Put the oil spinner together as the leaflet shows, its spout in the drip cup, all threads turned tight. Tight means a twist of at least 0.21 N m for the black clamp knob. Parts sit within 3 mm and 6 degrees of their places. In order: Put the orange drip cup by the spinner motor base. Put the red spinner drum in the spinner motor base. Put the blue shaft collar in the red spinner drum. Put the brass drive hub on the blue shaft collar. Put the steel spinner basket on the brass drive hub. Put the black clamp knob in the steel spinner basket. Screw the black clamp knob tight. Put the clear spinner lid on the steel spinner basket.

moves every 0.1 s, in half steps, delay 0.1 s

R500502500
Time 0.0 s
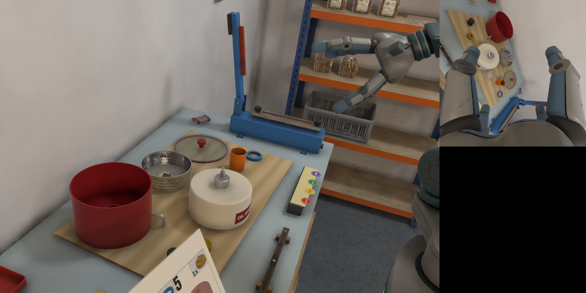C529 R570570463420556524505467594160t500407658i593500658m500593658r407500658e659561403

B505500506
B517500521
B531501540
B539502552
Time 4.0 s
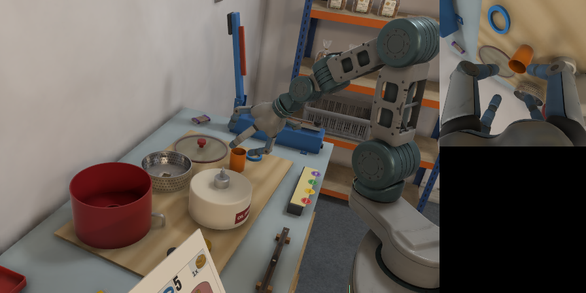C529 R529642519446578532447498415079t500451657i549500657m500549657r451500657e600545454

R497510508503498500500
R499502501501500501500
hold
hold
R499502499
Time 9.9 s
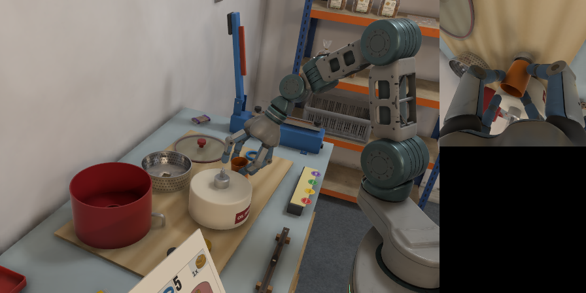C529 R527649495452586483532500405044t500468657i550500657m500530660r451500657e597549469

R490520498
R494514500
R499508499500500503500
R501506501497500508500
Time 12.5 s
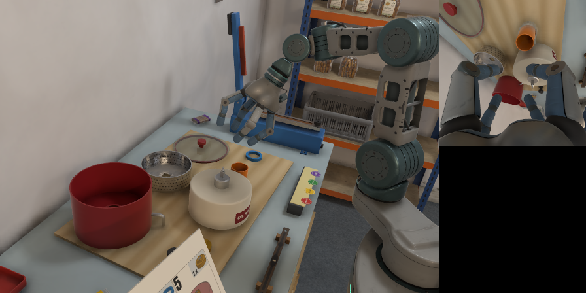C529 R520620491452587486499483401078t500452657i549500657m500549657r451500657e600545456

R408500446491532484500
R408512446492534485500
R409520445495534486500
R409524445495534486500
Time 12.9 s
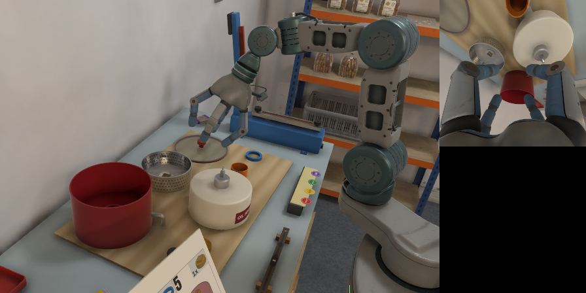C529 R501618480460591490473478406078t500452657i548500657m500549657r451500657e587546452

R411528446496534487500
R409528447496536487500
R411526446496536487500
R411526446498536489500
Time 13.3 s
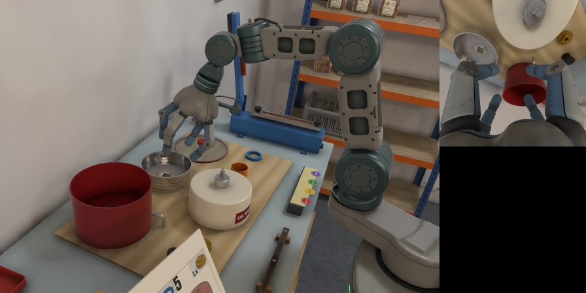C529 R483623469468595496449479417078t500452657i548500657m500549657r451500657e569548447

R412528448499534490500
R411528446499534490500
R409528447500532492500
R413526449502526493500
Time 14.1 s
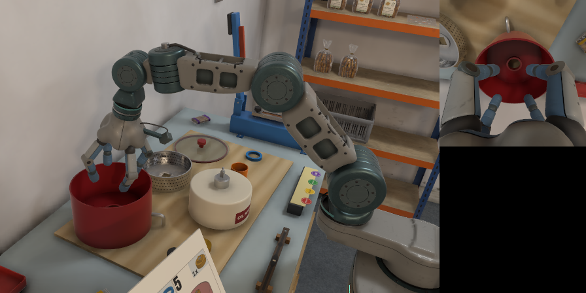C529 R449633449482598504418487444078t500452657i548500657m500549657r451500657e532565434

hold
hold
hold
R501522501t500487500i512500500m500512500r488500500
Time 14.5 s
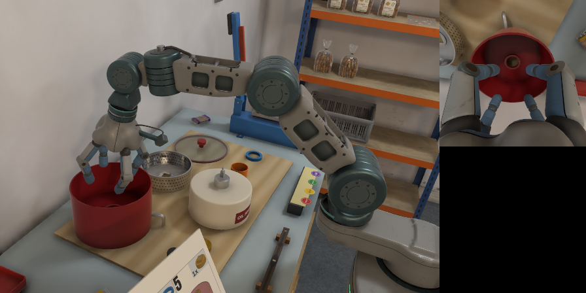C529 R448633448481598505418487444078t500452657i548500657m500549657r451500657e531566433

R501542501t500475500i524500500m500524500r476500500
R501550501t500467500i534500500m500533500r466500500
R501546501t500474500i529500500m500528500r472500500
R501538501
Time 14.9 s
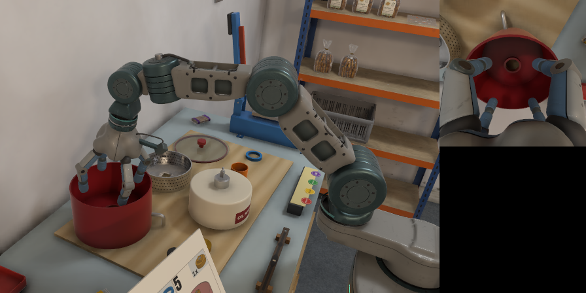C529 R448640449481598505418487444123t500428658i569500658m500570658r430500658e531567433

R501528501
R500518500t500495499i507500499m500507499r494500499
Ri507500498m500508498r492500498
Rt500495498i507500498m500509497r491500497
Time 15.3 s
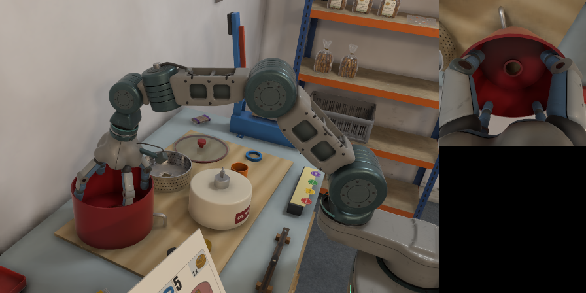C529 R448645449481598505418487444146t500416658i584500659m500581659r419500659e530568434

Rt500495498i507500497m500511496r490500497
Rt500494498i508500497m500512496r488500496
R501496499m500513496r487500496
R501474499t500493498i509500497m500514496r486500496
R508444503500494500500t500493497i510500496m500515495r485500495
R521416508500482500500m500517494r484500495
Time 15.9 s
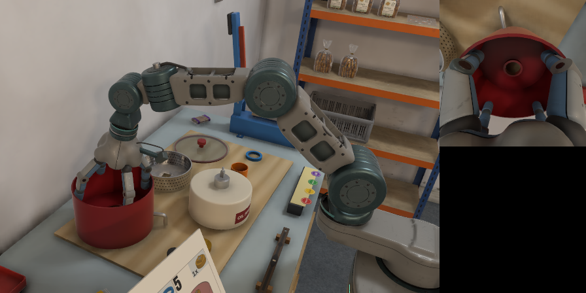C529 R448643449481598505418487444147t500415658i584500659m500581659r419500659e530567434

R539410513500472500500t500492497i511500496m500518494r483500494
R553416517501464501500t500491497m500519493r481500494
R566428519500462500500i512500495m500520492r480500493
R574438522500460500500t500490497i513500495m500521492r479500493
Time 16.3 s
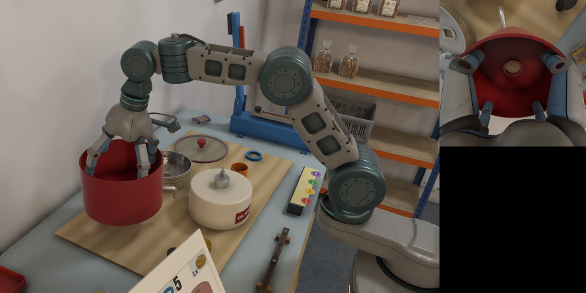C529 R455626451480598502430487430146t500415658i584500659m500581659r419500659e539560436

R582448525500460500500t500490496m500522491r478500491
R588454525499460499500t500490496i514500494m500523491r477500491
R591460526499460499500i515500494m500525491r476500491
R589464527499460499500t500489496m500526490r475500490
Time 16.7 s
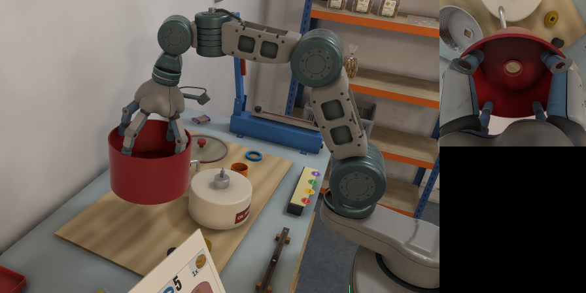C529 R471614456480598496453487413147t500415658i584500659m500581659r419500659e553553442

R591468526499462499500t500488495i516500493m500527489r474500489
R588472525500464500500i517500493m500528489r472500489
R587478524500462500500i518500493m500529488r471500488
R591484526499462499500t500487495i519500492m500530487r470500487e505506536
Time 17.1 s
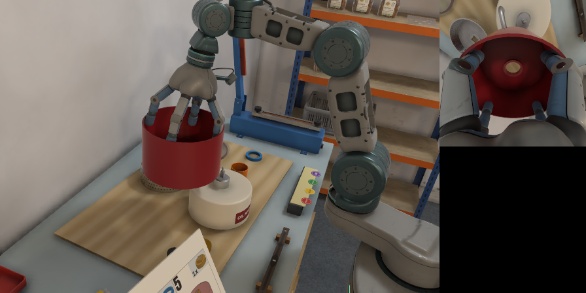C529 R489606461482598491479487403146t500416658i583500659m500581659r419500659e566549448

R592500527500462497500t500486495m500531487r469500487e518496511
R581526524500464497500i520500492m500532486r468500486e557482483
R571544516499468499500t500485494i520500491m500533485r467500485e576478474
R550554511499478499500i521500491m500534484r466500484e562484476
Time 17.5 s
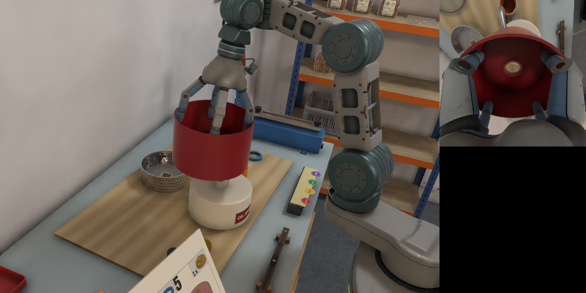C529 R507605466485598486506487401147t500415658i583500659m500581659r419500659e573548450

R526558508501488499500m500535484r465500484e538492479
R510540502501496499500t500484493i522500490m500536483r464500483
R504518499i523500490m500537482r463500482
Rm500538481r462500481
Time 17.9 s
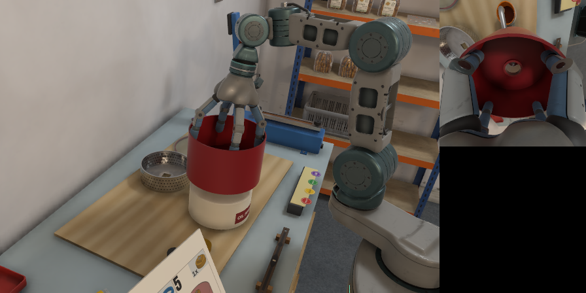C529 R514615468488598484517486402147t500415658i583500659m500581659r419500659e582546446

Rt500483493i524500489m500539481r461500481
R499500499t500482493i525500489m500540480r460500480
Rt500482492i525500488m500541479r459500479
Rt500481492i526500488m500542478r458500478
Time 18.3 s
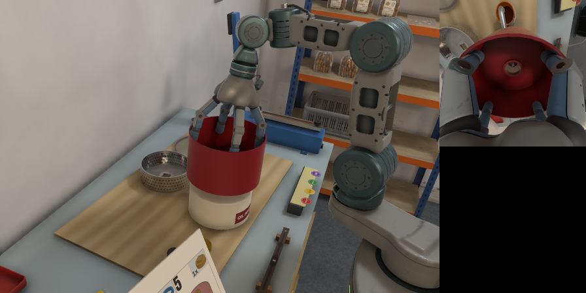C529 R514615468488598484517487402147t500415658i584500659m500581659r419500659e582545446

Rm500543478r457500478
R499514499i527500488m500544477r456500477
R496532496t500480491i528500487m500544476r456500476
R497542494m500545475r455500475
R500540497t500479491i528500486r454500475
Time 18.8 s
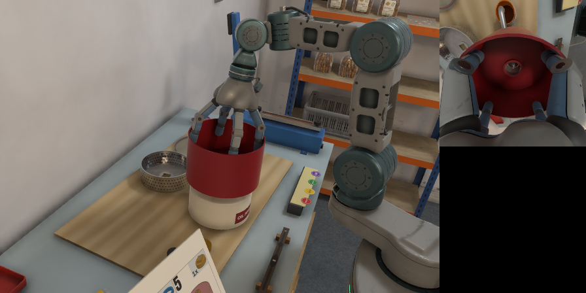C529 R513618468488598484517486402147t500415658i584500659m500581659r419500659e582545445

R503536500500502500500i529500486m500546475r454500475
R501532501t500478490i529500485m500546474r453500473
R500526500m500547474
R500522500t500478490i530500484m500547473
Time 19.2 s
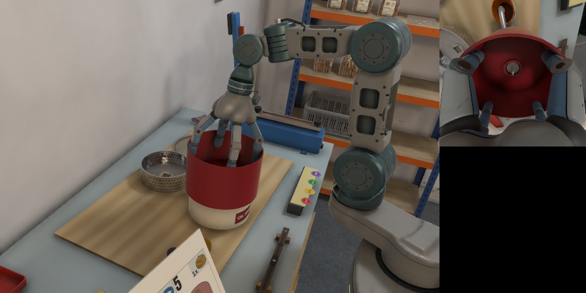C529 R513626467488598484516486402147t500415658i584500659m500581659r419500659e582546445

R501516499t500477490m500548473r452500473
R500512500i532500484
R500506500t500476489
Ri533500483
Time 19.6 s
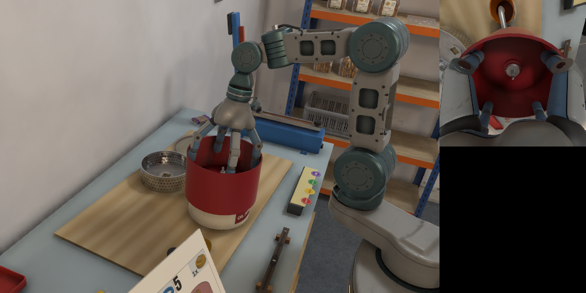C529 R513630467488598484516486402147t500415658i583500658m500581659r419500659e581546445

Rt500476489i534500483
Rt500475488i534500482
Ri535500481
Rt500497497i508500495m500515493r485500493
R500502500t500507499i495500498m500497498r503500498
R500500500500500500500t500510499i491500499m500493498r507500498
Rt500512500i489500500m500489500r511500500
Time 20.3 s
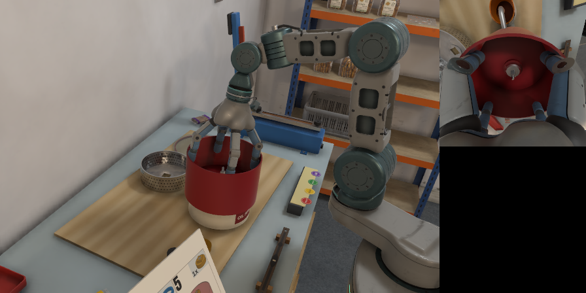C529 R513630467488598485516487402144t500418657i581500658m500581658r419500658e581546445

R500492500t500513500i487500500m500487500r513500500
R501470501500504500500t500513500i487500500m500487500r513500500
R505448512500510497500t500513500i488500500m500487500r513500500
R515438538500518494500t500513500i487500500m500487500r513500500
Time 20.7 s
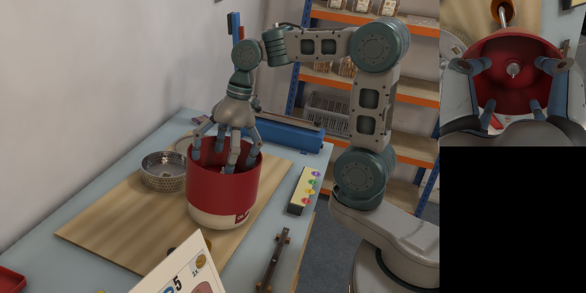C529 R513627467488598485515487402114t500434657i567500657m500567657r433500657e582545445

R525446564499526493500t500512500i488500500m500487500r513500500
R534468585500532492500t500511500i488500500m500488500r512500500
R539492594500536492500t500505500i495500500m500495500r505500500
R539508597500536492500t500504500i495500500m500495500r505500500
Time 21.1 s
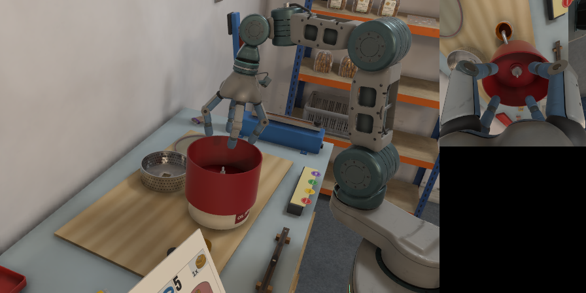C529 R518615479490599488497487401083t500450657i553500657m500552657r448500657e582546449

R541516598500536492500i496500500m500496500r504500500
R539520597502536493500t500514497i479500495m500479495r521500495
R538522595505536493500t500502500i497500500m500497500r503500500
R538526595505538493500t500497501i502500501m500503501r497500501
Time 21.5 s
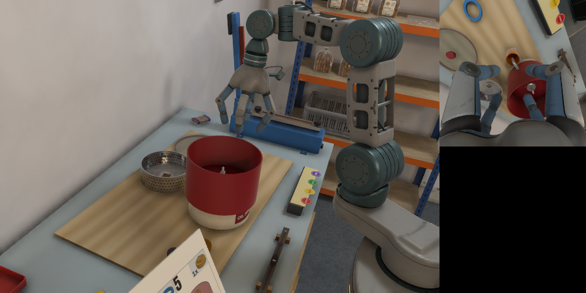C529 R526618499492599490471488405068t500457657i544500657m500544657r456500657e581548458

R538534592505536493500i508500502
R537540591505536493500
R533546587505536493500
R531556582506536495500
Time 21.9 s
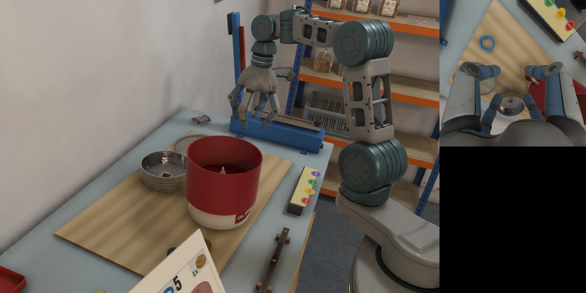C529 R535624519495600493446492416073t500454658i546500657m500546657r454500657e581551467

R529568576506536495500
R525578566506538495500
R520588555506536495500
R515596540507532496500
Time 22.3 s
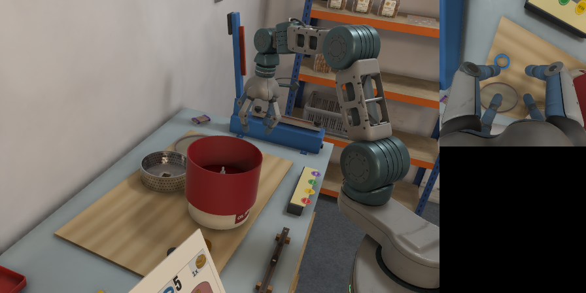C529 R541637535498600496426496433073t500454658i546500657m500546658r454500658e578556477

R511594527506526497500
R505578514504516499500
R501558504
R499530501
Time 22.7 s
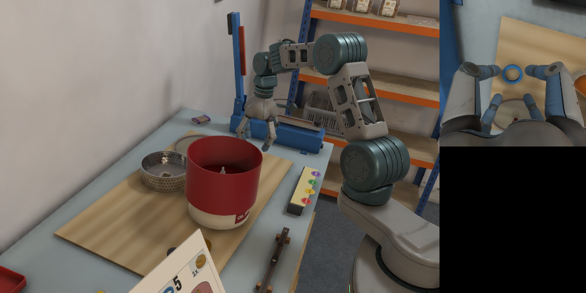C529 R544655542500600499414499448073t500454658i546500657m500546658r454500658e575562484

hold
R499502499
hold
hold
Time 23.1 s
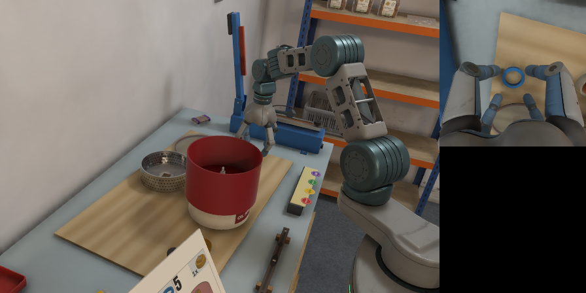C529 R543659542500600500414500448073t500454658i546500657m500546658r454500658e575563485

hold
R501520499t500505500i495500500m500495500r505500500
R501536499
R501540499t500505500i495500500m500495500r505500500
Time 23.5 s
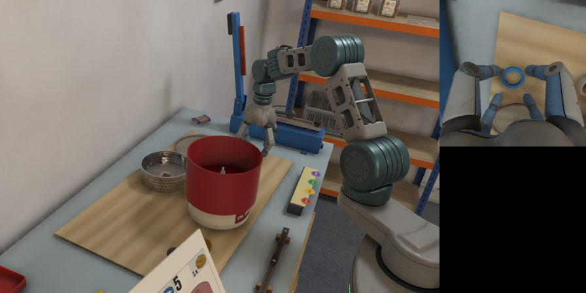C529 R543660542500600500414500448071t500455658i545500657m500545658r455500658e574564485

R500530500t500505500i495500500m500495500r505500500
R499518499t500505500i495500500m500495500r505500500
Rt500505500i495500500m500495500r505500500
R499506499500500500500t500506500i495500500m500495500r505500500
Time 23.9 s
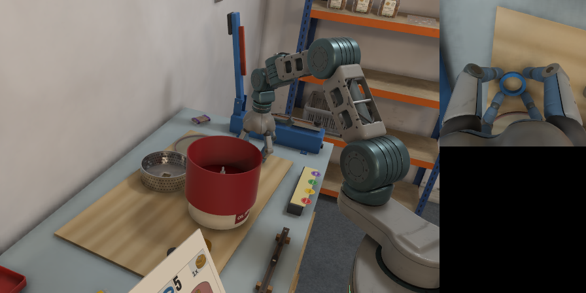C529 R544666542500600500414500449059t500461658i539500657m500539657r461500658e573566486

Ri495500500m500495500r505500500
Rt500506499i495500500m500495500r505500500
Rt500504498i495500498m500495498r505500498
Rt500508497i488500496m500488496r511500496
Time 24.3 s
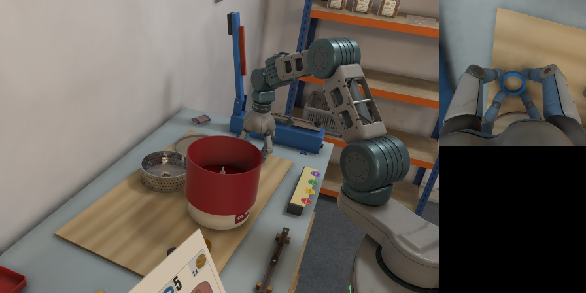C529 R544666542500600500414500449052t500464658i536500658m500535658r465500658e573565486

Rt500512495i481500493m500482493r518500493
Rt500513496i481500493m500481493r519500493
R500494500t500512496
R500472500
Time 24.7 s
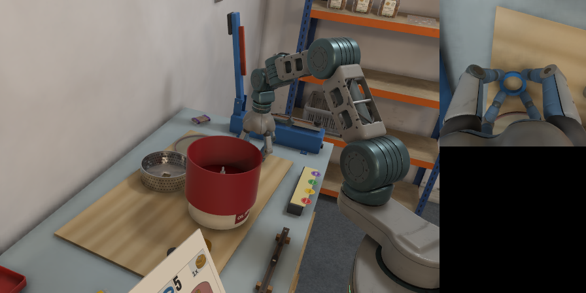C529 R544666541500600500414500449050t500466657i535500657m500534657r466500657e573566486

R499442496
R496414487
R490400477
R483398464
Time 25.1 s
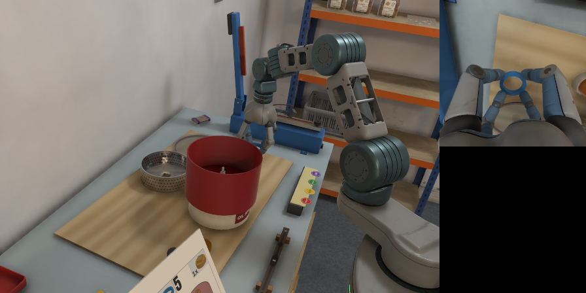C529 R543655540500600500414500449049t500466657i535500657m500534657r466500657e575561482

R478404449499500499500
R473414435
R470426422
R465436413
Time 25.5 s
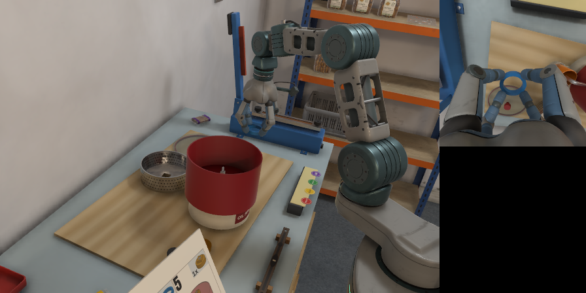C529 R539634531500600501414500449049t500466657i535500657m500534657r466500657e577554471

R462446408
R461458403
R460466399
R457474396
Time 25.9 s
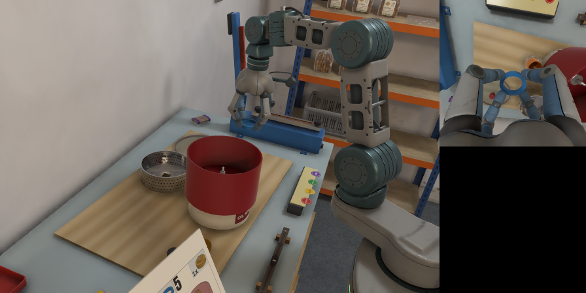C529 R532622512500600501414500449049t500466657i535500657m500534657r466500657e578548456

R457482396
R457490396
R458502395
R458520397
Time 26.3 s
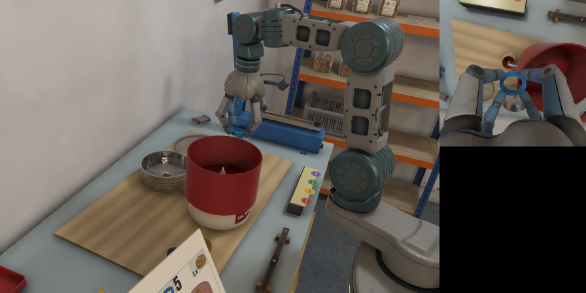C529 R523618490500600501414501449049t500466657i535500657m500534657r466500657e578546444

R463546412
R471574429
R481582452
R491574476
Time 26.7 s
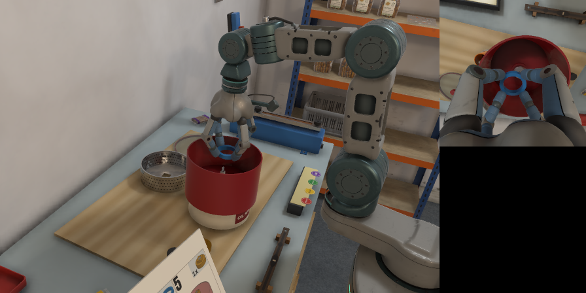C529 R515626471501600501414501449049t500466657i535500657m500534657r466500657e576545436

R498552491
hold
R500506500
hold
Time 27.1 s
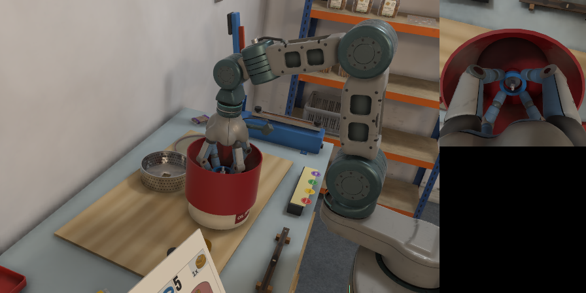C529 R514637468501600500414501449049t500466657i535500657m500534657r466500657e573546437

hold
hold
R500504500
R499508501499500501500
R499510501
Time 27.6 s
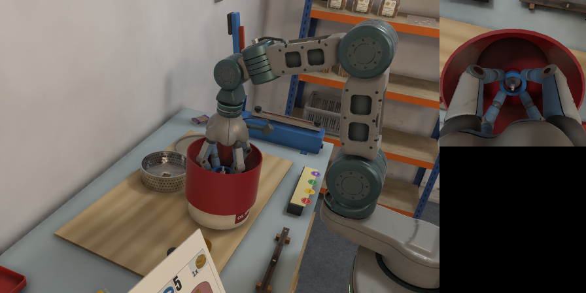C529 R514637468500600500414500449049t500466657i535500657m500534657r466500657e573546437

R500512500
R500514500
R500514500
R500514500
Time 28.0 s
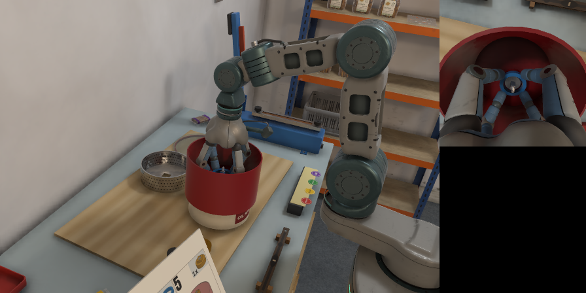C529 R514639468500600499414500449049t500466657i535500657m500534657r466500657e572546437

R500514500
R500512500
hold
hold
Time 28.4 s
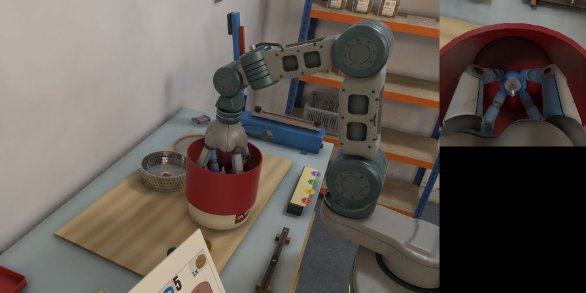C529 R514642468500600499414500449049t500466657i535500657m500534657r466500657e571546438

Rt500509498i485501495m501485495r515501495
R500502500t500503499i494500498m500494498r506500498
R500500500t500499500i501500500m500501500r499500500
R500496500t500497500i503500500m500503500r497500500
R500474500t500496500i505500500m500505500r495500500
R499446499t500494500i507500500m500507500r492500500
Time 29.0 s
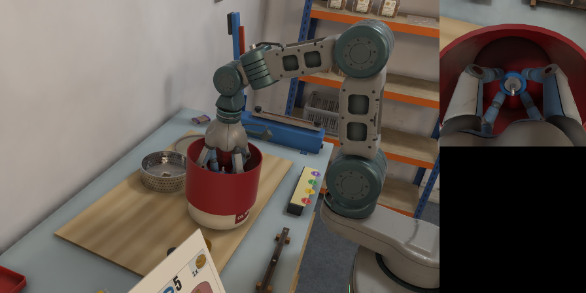C529 R514641468500600499414500449055t500463657i537500657m500537657r464500657e572546438

R496420490i504500500m500505500r494500500
R495408477500502500500
R487416450
R480432424500502500500
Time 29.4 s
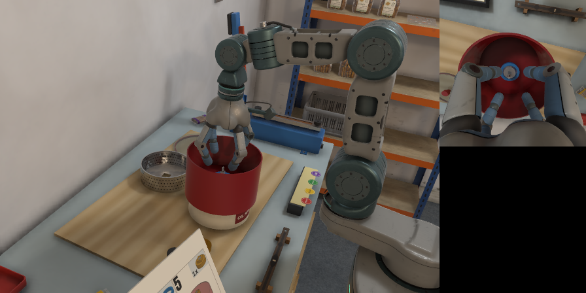C529 R513623465499600500414499450065t500458657i542500657m500542657r457500657e576545434

R473454405
R472474398499502499500
R474506400499502499500
R475536407
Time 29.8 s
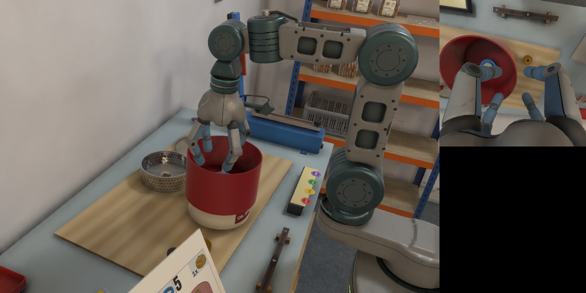C529 R507615445500600500413500451066t500458657i542500657m500542657r457500657e577545427

R482570427500502500500
R488594451
R494608476500502500500
R496612490
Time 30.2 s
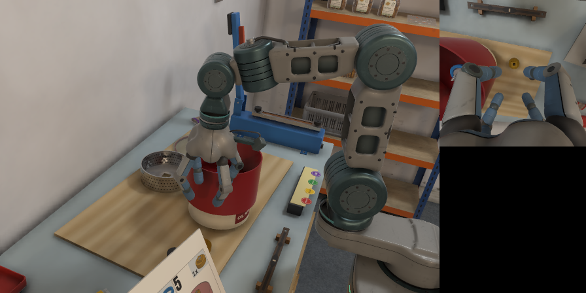C529 R504630431500600500412500452066t500458657i542500657m500542657r457500657e573545422

R499612499499502501500
R500608500
R501590501
R501568501
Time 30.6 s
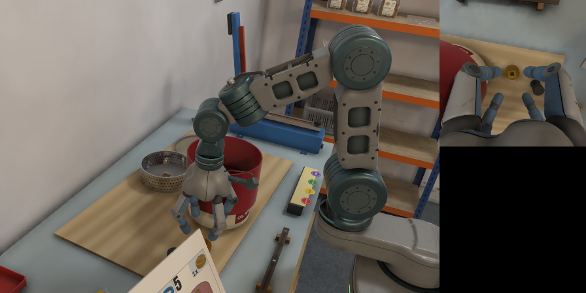C529 R504652430501600500412500453066t500458657i542500657m500542657r457500657e564546423

R501538501
hold
R501502501
hold
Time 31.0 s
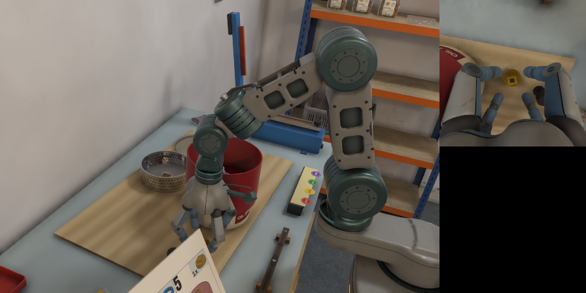C529 R504659431500600500412500453066t500458657i542500657m500542657r457500657e558548424

hold
R500520500t500505500i495500500m500495500r505500500
R500536500
R499540501t500505500m500495500r505500500
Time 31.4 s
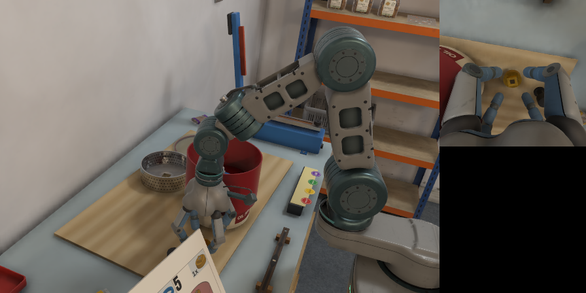C529 R504661431500600500412500453061t500460657i540500657m500540657r459500657e558548424

R499530501t500505500i496500500m500495500r505500500
R501518501t500505500i496500500m500495500r505500500
Rt500505500i496500500m500495500r505500500
Rt500505500i496500500m500495500r505500500
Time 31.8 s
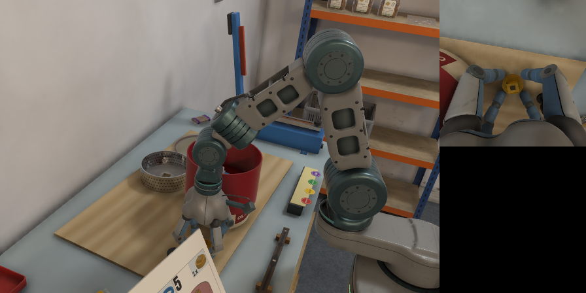C529 R504666431500600500412500453049t500466657i535500657m500534657r465500657e553549424

R499504499500500500500t500505500i496500500m500495500r505500500
Rt500505500i496500500m500495500r505500500
Rt500506500i496500500m500501500r505500500
Rt500506500i496500500r501500500
